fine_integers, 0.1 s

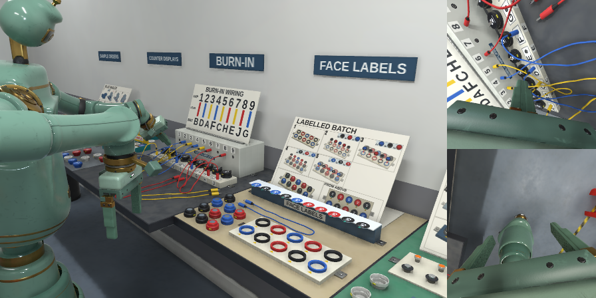R 284 -369 157, -1 0 -100, -54 -84 0, 110. L 540 348 132, 63 24 -74, -75 41 -52, 0. Base. Camera 228 -1131 528, 34 90 -28, 93 -36 -1
28398,-36921,15714,-30149,8773,147,11000,54011,34840,13242,-13889,19698,-2381,0,0,0,0

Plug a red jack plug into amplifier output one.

28402,-36919,15705,-30150,8775,150,11000,53503,32556,13424,-18716,16221,-4297,0,10,3,-2
